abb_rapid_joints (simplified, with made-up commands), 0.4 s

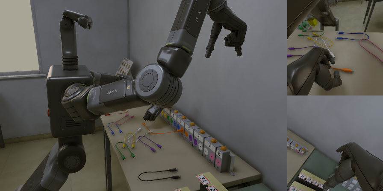R joints 120 52 -54 72 75 -115 15, 451 -405 570, 0 0 -100, 100 0 0, 72, tips 15 -12 123, 15 106 124, 6 44 74, -10 40 66, -21 39 60. L joints 76 24 -90 42 97 -114 -120, 467 305 55, -18 42 -89, 85 52 7, 12, tips 18 -27 106, 17 -66 107, 6 -43 74, -10 -40 66, -21 -39 60. Torso joints 313. Base. Camera -15 -982 652, 32 90 -30, 94 -33 1
T_ROB_R: MoveAbsJ [119.5,52.0,-54.1,72.3,74.6,-115.1,15.0], v10, fine, tool0;
T_ROB_R: g_MoveTo 71.9;
T_ROB_R: Set_thumb [15.1,-12.3,123.0];
T_ROB_R: Set_index [15.3,105.5,123.8];
T_ROB_R: Set_middle [6.1,43.6,74.5];
T_ROB_R: Set_ring [-9.6,40.0,66.3];
T_ROB_R: Set_little [-21.0,39.4,60.0];
T_ROB_L: MoveAbsJ [76.0,24.4,-90.2,41.9,97.1,-114.2,-119.6], v10, fine, tool0;
T_ROB_L: g_MoveTo 12.4;
T_ROB_L: Set_thumb [17.6,-27.4,106.3];
T_ROB_L: Set_index [17.5,-66.1,107.4];
T_ROB_L: Set_middle [6.0,-43.4,73.9];
T_ROB_L: Set_ring [-9.6,-40.4,66.0];
T_ROB_L: Set_little [-21.5,-39.3,59.6];
Set_torso [312.8];
Set_base [0.0,0.0,0.0];

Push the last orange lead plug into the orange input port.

T_ROB_R: MoveAbsJ [119.4,52.0,-54.1,72.4,74.6,-115.0,15.0], v10, fine, tool0;
T_ROB_R: g_MoveTo 71.8;
T_ROB_R: Set_thumb [14.9,-12.0,123.1];
T_ROB_R: Set_index [15.4,105.7,124.1];
T_ROB_R: Set_middle [6.3,43.2,75.1];
T_ROB_R: Set_ring [-9.4,40.3,67.1];
T_ROB_R: Set_little [-20.9,39.5,60.0];
T_ROB_L: MoveAbsJ [79.8,23.1,-107.9,49.6,97.0,-110.8,-137.8], v200, fine, tool0;
T_ROB_L: g_MoveTo 12.6;
T_ROB_L: Set_thumb [17.6,-27.6,106.3];
T_ROB_L: Set_index [17.3,-66.6,107.2];
T_ROB_L: Set_middle [5.7,-43.7,74.0];
T_ROB_L: Set_ring [-9.7,-40.4,65.4];
T_ROB_L: Set_little [-21.3,-39.3,59.7];
Set_base [0.1,0.0,0.0];
